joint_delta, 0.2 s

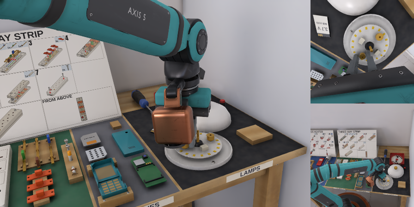R joints -4 -17 129 0 68 164, 455 28 35, 0 0 -100, 34 -94 0, 24. Camera -18 -269 369, 72 57 -39, 59 -80 -7

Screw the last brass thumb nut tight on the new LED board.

R500500500500500205508
